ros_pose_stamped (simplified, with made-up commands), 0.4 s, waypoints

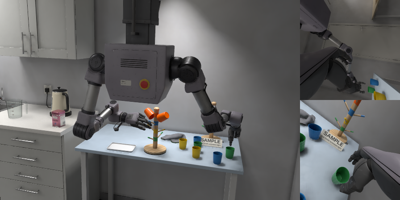R 589 -450 919, 1 1 -100, 100 -1 1, 74, tips 15 2 124, 25 91 125, 5 91 125, -11 40 66, -27 38 59. L 302 54 1043, 40 -78 -49, 62 62 -49, 71, tips 15 -4 124, 24 -90 126, 5 -90 125, -11 -40 66, -27 -38 59. Base. Camera -1187 -405 1568, 94 28 -22, 29 -96 3
right_pose: {position: {x: 0.5890, y: -0.4499, z: 0.9193}, orientation: {x: -0.710, y: -0.704, z: -0.006, w: 0.002}}
right_gripper: {position: 0.0741}
right_thumb: {thumb_x: 0.0149, thumb_y: 0.0019, thumb_z: 0.1242}
right_index: {index_x: 0.0245, index_y: 0.0909, index_z: 0.1252}
right_middle: {middle_x: 0.0050, middle_y: 0.0910, middle_z: 0.1254}
right_ring: {ring_x: -0.0113, ring_y: 0.0403, ring_z: 0.0664}
right_little: {little_x: -0.0271, little_y: 0.0377, little_z: 0.0592}
left_pose: {position: {x: 0.3018, y: 0.0543, z: 1.0434}, orientation: {x: 0.216, y: 0.835, z: -0.380, w: 0.336}}
left_gripper: {position: 0.0714}
left_thumb: {thumb_x: 0.0148, thumb_y: -0.0036, thumb_z: 0.1245}
left_index: {index_x: 0.0244, index_y: -0.0902, index_z: 0.1257}
left_middle: {middle_x: 0.0050, middle_y: -0.0899, middle_z: 0.1254}
left_ring: {ring_x: -0.0113, ring_y: -0.0401, ring_z: 0.0659}
left_little: {little_x: -0.0271, little_y: -0.0379, little_z: 0.0591}
base: {forward: 0.0000, left: 0.0000, turn_left: 0.000}

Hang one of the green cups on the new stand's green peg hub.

right_pose: {position: {x: 0.5896, y: -0.4513, z: 0.9183}, orientation: {x: -0.710, y: -0.704, z: -0.002, w: 0.000}}
right_gripper: {position: 0.0742}
right_thumb: {thumb_x: 0.0150, thumb_y: 0.0020, thumb_z: 0.1242}
right_index: {index_x: 0.0245, index_y: 0.0911, index_z: 0.1252}
right_middle: {middle_x: 0.0050, middle_y: 0.0918, middle_z: 0.1254}
right_ring: {ring_x: -0.0113, ring_y: 0.0403, ring_z: 0.0665}
right_little: {little_x: -0.0274, little_y: 0.0376, little_z: 0.0588}
left_pose: {position: {x: 0.2979, y: 0.0550, z: 1.0419}, orientation: {x: 0.241, y: 0.821, z: -0.376, w: 0.357}}
left_gripper: {position: 0.0719}
left_thumb: {thumb_x: 0.0149, thumb_y: -0.0036, thumb_z: 0.1245}
left_index: {index_x: 0.0245, index_y: -0.0903, index_z: 0.1257}
left_middle: {middle_x: 0.0050, middle_y: -0.0900, middle_z: 0.1255}
left_ring: {ring_x: -0.0114, ring_y: -0.0401, ring_z: 0.0660}
left_little: {little_x: -0.0274, little_y: -0.0379, little_z: 0.0592}
base: {forward: 0.0001, left: -0.0002, turn_left: 0.000}
